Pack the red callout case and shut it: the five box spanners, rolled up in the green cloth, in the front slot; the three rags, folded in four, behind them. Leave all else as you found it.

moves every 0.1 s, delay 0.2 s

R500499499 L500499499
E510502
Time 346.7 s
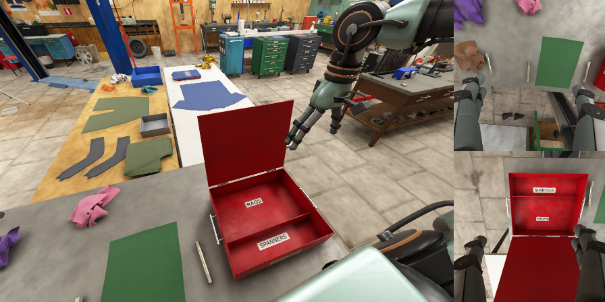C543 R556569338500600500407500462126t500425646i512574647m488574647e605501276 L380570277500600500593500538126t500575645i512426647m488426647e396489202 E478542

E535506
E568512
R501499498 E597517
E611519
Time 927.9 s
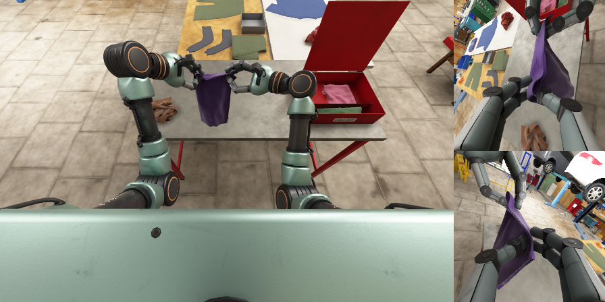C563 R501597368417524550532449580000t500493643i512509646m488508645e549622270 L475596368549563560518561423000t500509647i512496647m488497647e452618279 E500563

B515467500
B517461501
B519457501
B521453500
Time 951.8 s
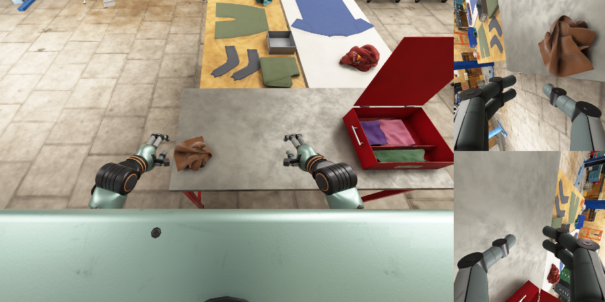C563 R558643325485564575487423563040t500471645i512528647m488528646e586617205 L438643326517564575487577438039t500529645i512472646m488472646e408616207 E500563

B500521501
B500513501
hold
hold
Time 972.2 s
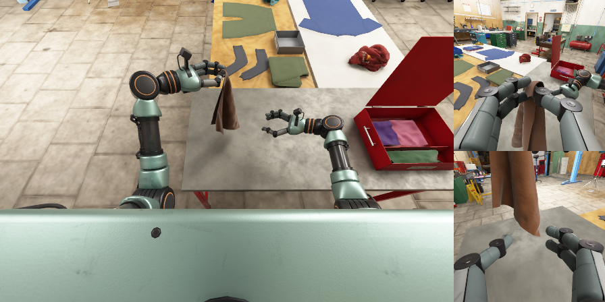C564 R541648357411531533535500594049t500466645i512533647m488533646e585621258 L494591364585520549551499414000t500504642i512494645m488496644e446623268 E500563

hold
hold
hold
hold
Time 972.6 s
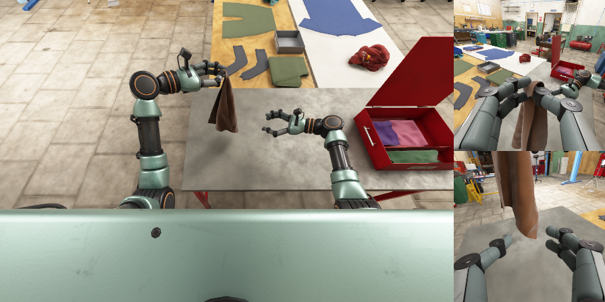C564 R542648357411531533535500594049t500466645i512533647m488533646e585621258 L494592364585520549551499414000t500504642i512494645m488496644e446623268 E500563

hold
hold
hold
hold
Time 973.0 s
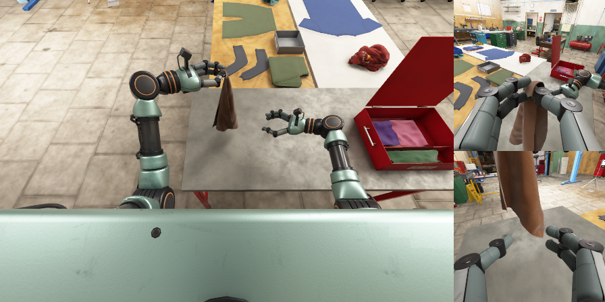C564 R542648357411531533535500594049t500466645i512533647m488533646e585621258 L494592364585520549551499414000t500504642i512494645m488496644e446623268 E500563

hold
hold
hold
hold
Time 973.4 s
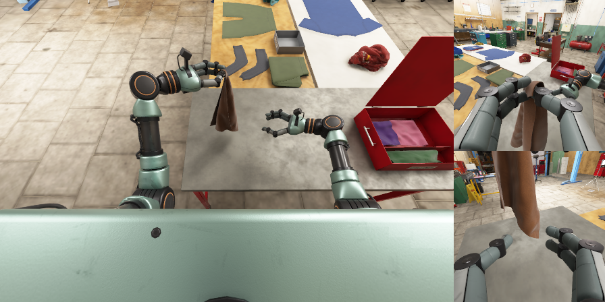C564 R542648357411531533535500594049t500466645i512533647m488533646e585621258 L494592364585520549551499414000t500504642i512494645m488496644e446623268 E500563

hold
hold
hold
hold
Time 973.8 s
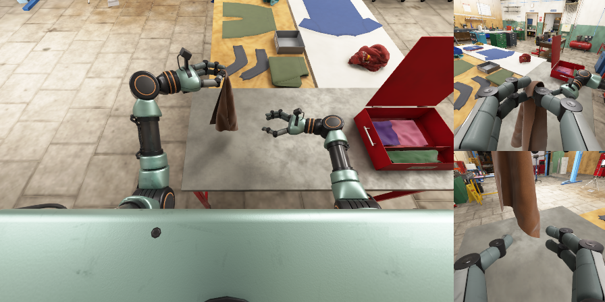C564 R542648357411531533535500594049t500466645i512533647m488533646e585621258 L494592364585520549551499414000t500504642i512494645m488496644e446623268 E500563

hold
hold
hold
hold
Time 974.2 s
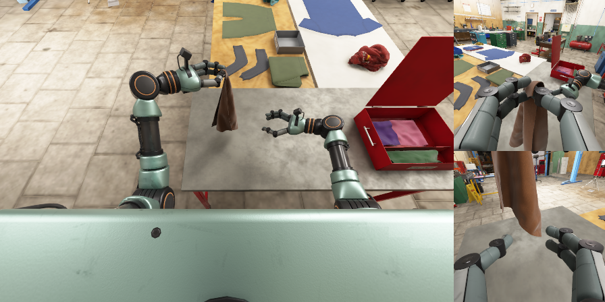C564 R542648357411531533535500594049t500466645i512533647m488533646e585621258 L494592364585520549551499414000t500504642i512494645m488496644e446623268 E500563

hold
hold
hold
hold
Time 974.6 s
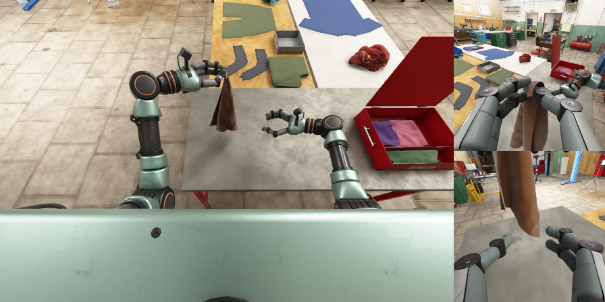C564 R542648357411531533535500594049t500466645i512533647m488533646e585621258 L494592364585520549551499414000t500504642i512494645m488496644e446623268 E500563

hold
hold
hold
hold
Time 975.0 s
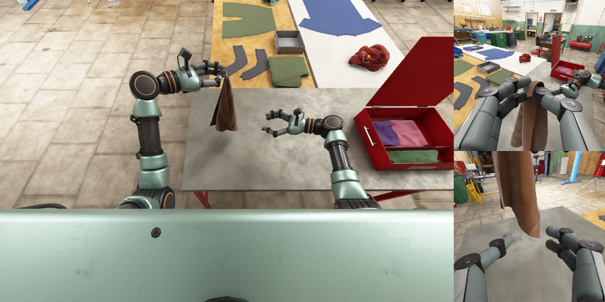C564 R542648357411531533535500594049t500466645i512533647m488533646e585621258 L494592364585520549551499414000t500504642i512494645m488496644e446623268 E500563

hold
hold
R495498495t500505500i500495500m500495500
R490497491501500501500
R484497488t500505500i500495500m500495500
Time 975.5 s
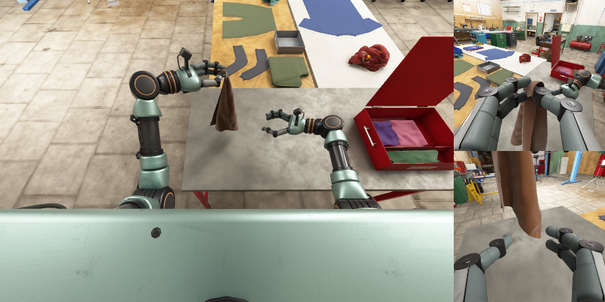C564 R541647356411531533535500594047t500467645i512532647m488532646e585622257 L494592364585520549551499414000t500504642i512494645m488496644e446623268 E500563

R479497486501500501500t500505500i500495500m500495500
R477497486500500502500t500503500i500498500m500498500
R478497488500500502500t500511497i500492498m500492498
R478497490t500503499i500497499m500498499
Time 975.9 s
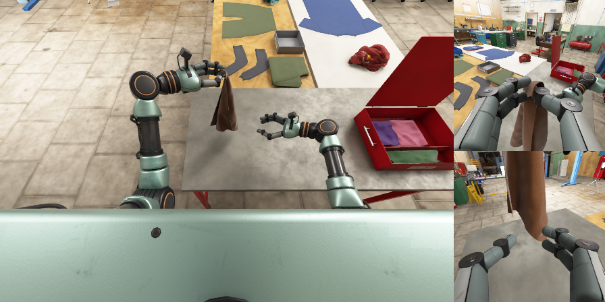C564 R533647351411529534535500594035t500473645i512526647m488526646e581624252 L494591364585520549551499414000t500504642i512494645m488496644e446623268 E500563

R478498491501500501500t500509497i500492498m500493498
R479499493501500502500t500496501i500502501m500502501
R479499494t500496502
R479498495
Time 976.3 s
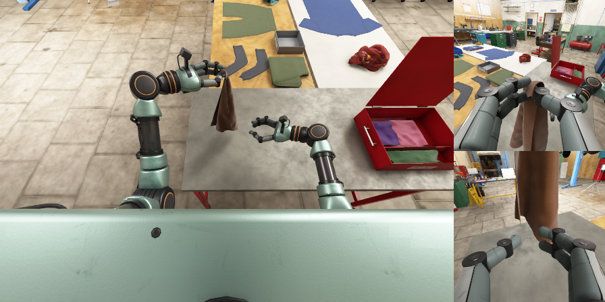C564 R524646348410527534535500594023t500480643i512520645m488521645e574627248 L494592364585520549551499414000t500504642i512494645m488496644e446623268 E500563

R479499496500500501500
R479499496501500502500t500499500
R479499497
R480500499
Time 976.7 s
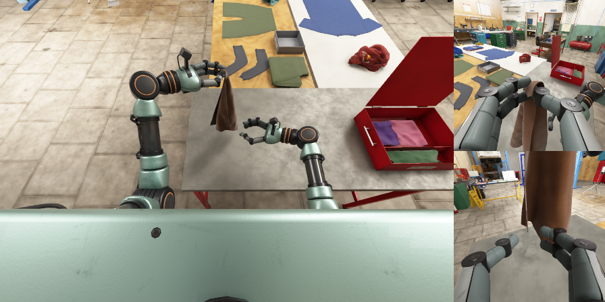C564 R515646346410525534536500593031t500475646i512524646m488524646e567628246 L494592364585520549551499414000t500504642i512494645m488496644e446623268 E500563

R480501501
R480503504
R480504507
R482505508
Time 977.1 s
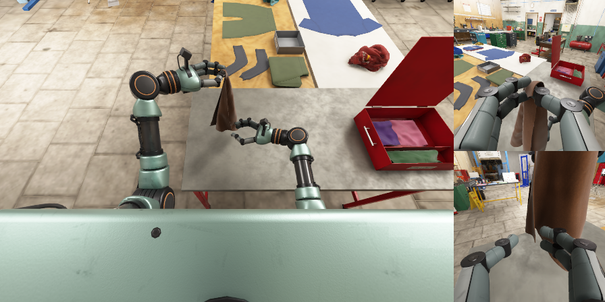C564 R506647347409525534535500593032t500475645i512524646m488524646e558629247 L494592364585520549551499414000t500504642i512494645m488496644e446623268 E500563

R484504508
R489504506500500500500
R493502504
R497500501
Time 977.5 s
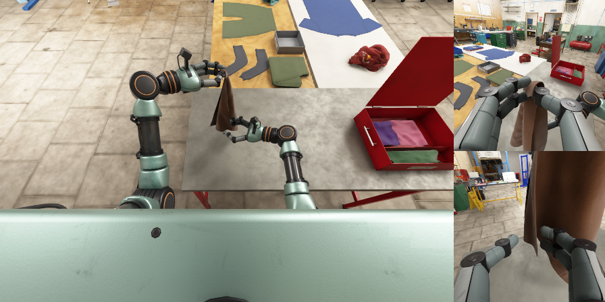C564 R499649351409525534535500594032t500475645i512524646m488524646e553628251 L494592364585520549551499414000t500504642i512494645m488496644e446623268 E500563

R499499499
hold
R500499499
hold
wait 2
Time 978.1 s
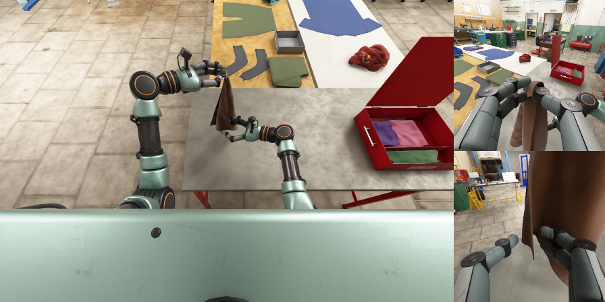C564 R498650352409525534535500594032t500475645i512524646m488524646e552628252 L494592364585520549551499414000t500504642i512494645m488496644e446623268 E500563

hold
Rt500503500i500497500m500497500
Rt500506498i500495499m500496499
Rt500502500i500498500m500498500
Rt500507498i500495499m500495499
Rt500512496i500491497m500491497
Rt500500501i500499500m500500501
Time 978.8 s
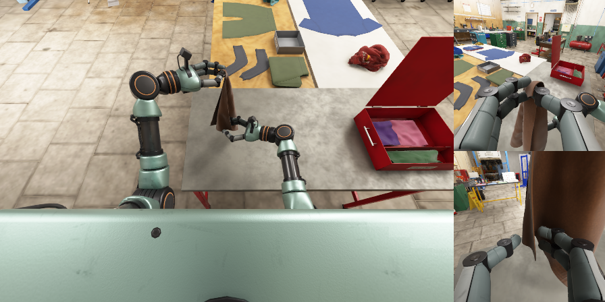C564 R498650352409525534535500594023t500480644i512520646m488520646e552628252 L494592364585520549551499414000t500504642i512494645m488496644e446623268 E500563

Rt500505499i500495499m500495499
Rt500495503i500504502m500504502
Rt500503500i500498500m500498500
Rt500499502i500500502m500499502
Rt500505498i500496499m500496499
Rt500513494i500489496m500489496
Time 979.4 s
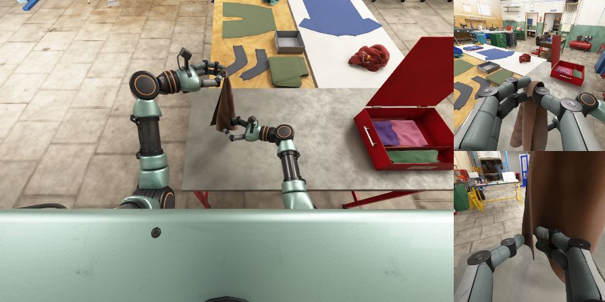C564 R498650352409525534535500594014t500485644i512516646m488517646e552628252 L494592364585520549551499414000t500504642i512494645m488496644e446623268 E500563

Rt500502500i500498500m500498500
Rt500505499i500496499m500495499
Rt500495503i500503502m500503502
Rt500505499i500495499m500495499
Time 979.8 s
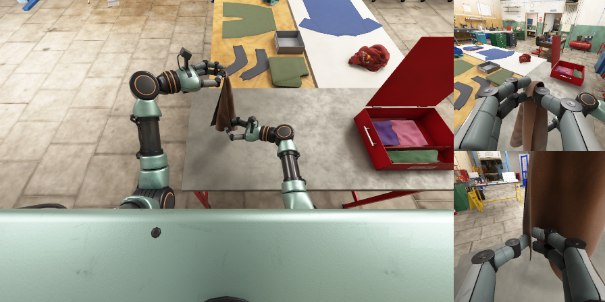C564 R498650352409525534535500594001t500492642i512510645m488511645e552628252 L494592364585520549551499414000t500504642i512494645m488496644e446623268 E500563

Rt500512494i500490496m500490496
Rt500519490i500484493m500485493
Rt500517491i500486494m500486494
hold
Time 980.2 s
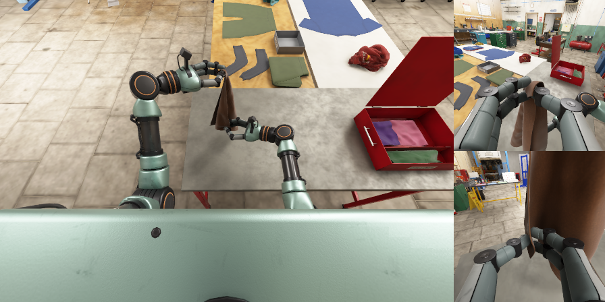C564 R498650352409525534535500594000t500495642i512507644m488507644e552628252 L494592364585520549551499414000t500504642i512494645m488496644e446623268 E500563

Ri500486494
Rt500515491m500488494
Ri500485493m500487494
hold
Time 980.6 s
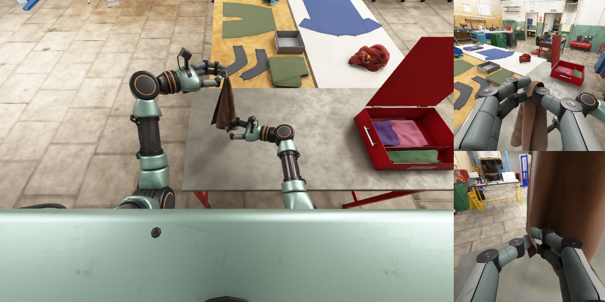C564 R498650352409525534535500594000t500497641i512506644m488505644e552628252 L494592364585520549551499414000t500504642i512494645m488496644e446623268 E500563

hold
hold
Rt500516491
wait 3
Ri500484493
hold
R500498498 L500498498
R503496499502499498500m500487494 L498497495499500500500
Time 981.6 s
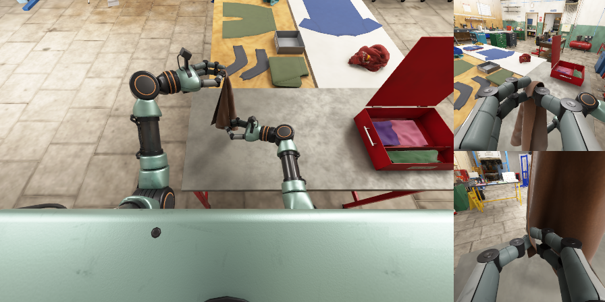C564 R498650352409525534535500594000t500498642i512506645m488504644e552628252 L494592364585520549551499414000t500504642i512494645m488496644e446623268 E500563

R507494500503498495500 L495494491499500501500
R511490500505498492500 L493492487499500502500
R514487500507498490500t500516490 L491491484498500502500
R514486501507497490500i500484492 L490491482498501502500
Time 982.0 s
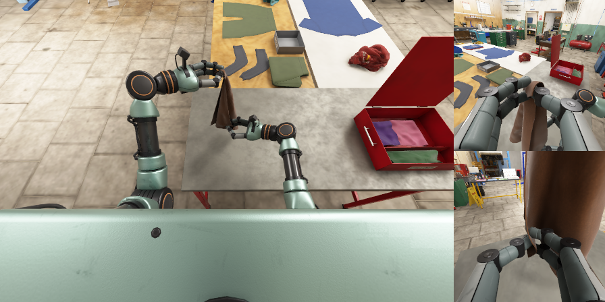C564 R501647352411529534533493594000t500497642i512506645m488503644e553628252 L492590361584522549551499414000t500504642i512494645m488496644e444623268 E500563

R514485501507497490500 L491492482498501502500
R514485501507497490500 L491493483498501502500
R514484501507497489500 L491494483498501502500
R512484501507497489500 L492496483498501502500
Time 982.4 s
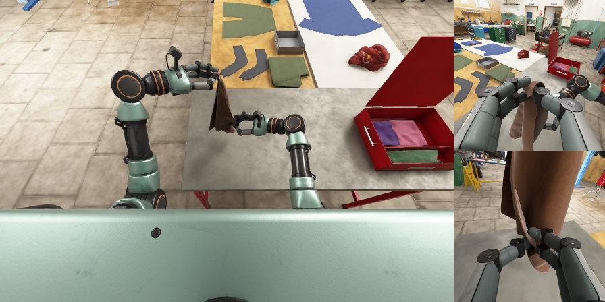C564 R508642353414540533527478594000t500498642i512505645m488503644e557628254 L488587354584526548550497413000t500504642i512494645m488496644e438624267 E500563

R512485500507497490500 L492496483498501502500
R512485500507497490500 L492498483498501502500
R512485500507497490500 L493499483498501502500
R512484501507497489500 L493500483498501502500
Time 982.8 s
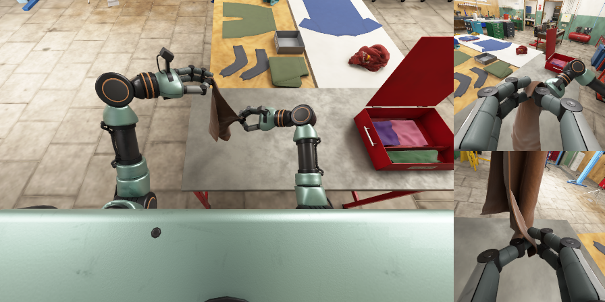C564 R513636353420549534518465592000t500498642i512505645m488503644e560627256 L484586347584530546549496413000t500503642i512494645m488496644e431625265 E500563

R511484500507497489500 L494501483498501503500
R510485500507497489500 L494504484
R510485500507497490500t500516491 L494505484499501502500
R510485499507497490500 L495506484498501502500
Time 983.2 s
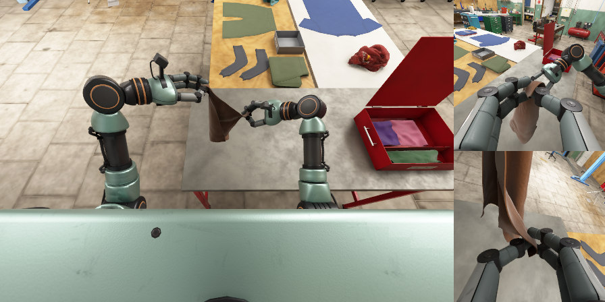C564 R518630354427558537508454588000t500498641i512505645m488503644e561626259 L481587340583534544548496413000t500503642i512494645m488496644e424625261 E500563

R509486498507497489500 L495507484498500502500
R509487499507497489500 L496508484498500502500
R508487499507497490500m500487493 L496509484498501503500
R507487498507497490500 L497510485498501502500
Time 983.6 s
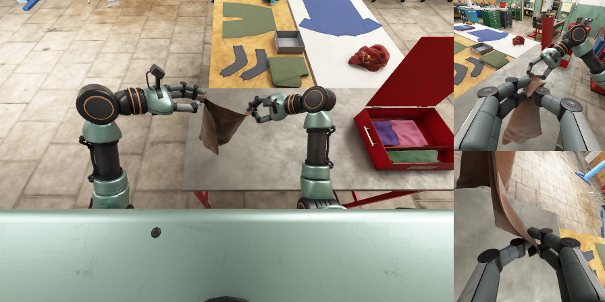C564 R523624354435565540495444583000t500498642i512505645m488503644e561626262 L479590334582538543548495412000t500503642i512494645m488496644e418625255 E500563

R507488498507498490500 L497512486498501502500
R507488498507498489500 L498513485498501502500
R506488498507497489500t500516491 L498514485498501502500
R505487497507497490500 L499515486498501503500
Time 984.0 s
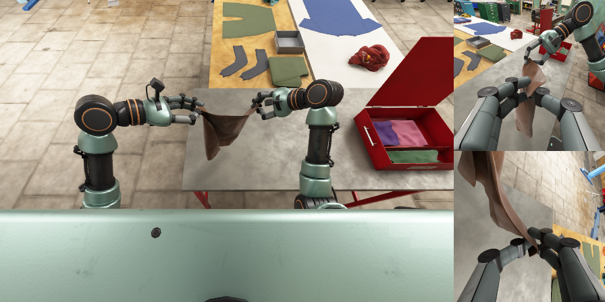C564 R526619354445570545483438576000t500498642i512505645m488503644e559625263 L478596328581542540547494412000t500503642i512494645m488496644e413625248 E500563

R506487497507497490500i500484492 L500516486
R505488496506497489500m500486493 L501517487498500502500
R504489496506497489500 L501517488498501503500
R503490496506498491500t500516490 L501515489498501502500
